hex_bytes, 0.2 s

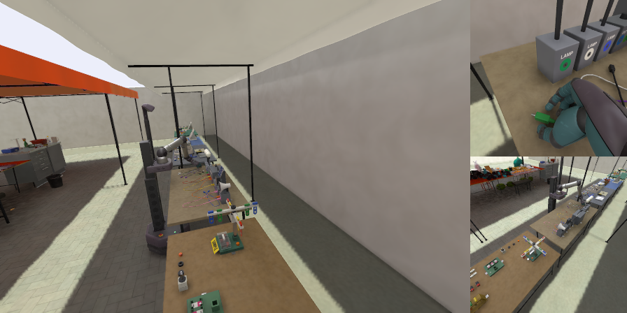R -552 867 2671, 33 83 45, 80 0 -59, 14, tips 15 26 125, 15 68 125, 6 43 74, -10 40 66, -22 39 59. Base. Camera 882, -1 27 96, 100 5 0

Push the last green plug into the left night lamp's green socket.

800800800800800800EB88058457FB8017D2800800800800800800800800800800800800800
